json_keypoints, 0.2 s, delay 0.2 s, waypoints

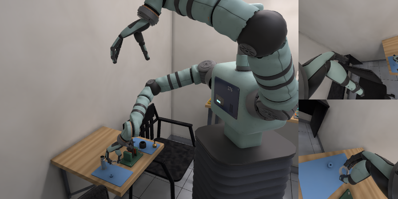R 571 -135 66, 0 0 -100, 97 -26 0, 24, tips 13 20 105, 21 56 106, 5 56 105. L 479 102 612, 0 0 -100, -100 0 0, 81, tips 13 10 103, 18 -89 104, 3 -90 105. Base. Camera 546 729 722, -17 -91 -36, -98 20 -3
{"right": {"points": [570.8, -135.3, 186.3, 550.1, -129.6, 66.2, 592.5, -140.8, 66.4], "thumb": [12.7, 19.7, 104.5], "index": [20.5, 56.2, 105.6], "middle": [5.4, 56.0, 105.2]}, "left": {"points": [478.9, 102.4, 732.3, 428.7, 102.1, 612.3, 529.3, 102.1, 612.4], "thumb": [12.7, 10.3, 103.3], "index": [17.8, -89.0, 104.3], "middle": [3.4, -89.5, 105.2]}, "base": [0.0, 0.0, 0.000]}

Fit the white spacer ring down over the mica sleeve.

{"right": {"points": [551.7, -152.9, 283.2, 537.7, -150.3, 163.2, 565.7, -157.4, 163.3], "thumb": [14.2, 33.9, 101.0], "index": [19.4, 49.8, 103.6], "middle": [5.1, 50.9, 103.0]}, "left": {"points": [478.3, 102.6, 732.5, 427.9, 102.7, 612.5, 528.5, 102.7, 612.5]}, "base": [0.1, 0.0, 0.000]}
